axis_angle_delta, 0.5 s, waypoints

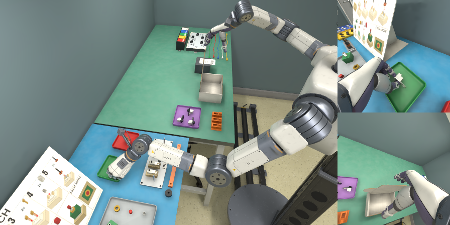R 599 -126 374, 0 0 -100, 100 0 0, 96, tips 15 -12 123, 21 106 124, 4 106 125, -13 107 122, -28 104 102. L 637 587 21, 48 0 -88, 7 -100 4, 4, tips 15 -33 125, 16 -62 125, 6 -44 74, -10 -40 66, -21 -39 59. Camera 81 846 886, 48 -56 -67, -76 -66 0

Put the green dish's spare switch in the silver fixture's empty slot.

right position: 0.0 0.0 0.0
left position: 0.0 0.0 0.0; rotation: 0.25 -0.96 0.15 0.4; gripper: 0.0; thumb: 0.0 -0.7 -0.2; index: 0.0 0.6 -0.1; middle: 0.0 0.0 -0.3; ring: 0.0 0.0 -0.3; little: 0.1 0.0 -0.3
